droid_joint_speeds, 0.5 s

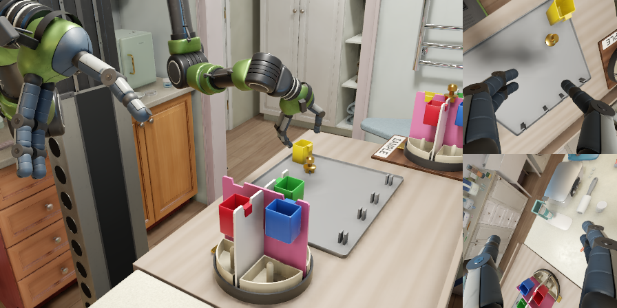R joints 30 18 120 43 -75 119, 631 -431 443, 65 -21 -73, -68 -59 -44, 126, tips 0 -75 146, 12 74 147, -12 74 147. L joints -13 1 105 -55 -90 -122, 492 267 179, -2 33 -94, 53 80 27, 69, tips 0 44 145, 12 -42 146, -12 -42 146. Torso joints 826. Base. Camera 1049 -656 629, -60 68 -43, 76 65 -3

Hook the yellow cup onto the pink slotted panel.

[0.00, 0.00, 0.00, 0.00, 0.00, 0.00, 0.00, 0.000, 0.000, 0.000, 0.000, 0.000, 0.000, 0.000, 0.000, 0.000, 0.51, -0.33, 0.09, 0.00, 0.30, 0.55, 0.45, 0.000, 0.000, 0.000, 0.000, 0.000, 0.000, 0.000, 0.000, 0.000, 0.000, 0.000, 0.000, 0.000]
